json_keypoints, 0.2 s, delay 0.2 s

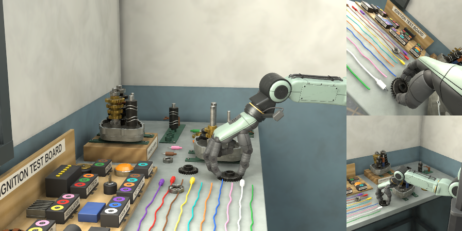R 237 541 24, 1 0 -100, 49 87 0, 48, tips 19 23 148, 31 88 149, 8 93 150, -14 49 74. Base. Camera -805 1357 457, 84 -51 -21, -52 -85 0
{"arm": {"points": [236.9, 540.4, 143.8, 220.8, 511.2, 23.7, 254.2, 570.2, 24.0], "thumb": [18.9, 23.5, 148.3], "index": [31.2, 88.2, 149.3], "middle": [8.2, 92.5, 149.6], "ring": [-13.5, 48.6, 74.0]}, "base": [0.0, 0.0, 0.000]}

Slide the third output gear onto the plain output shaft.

{"arm": {"points": [236.1, 538.9, 145.3, 224.1, 516.3, 25.1, 250.0, 562.3, 25.4], "thumb": [24.3, 68.2, 132.6], "index": [28.7, 67.9, 144.1], "middle": [7.7, 68.4, 142.1], "ring": [-13.6, 50.0, 69.7]}}
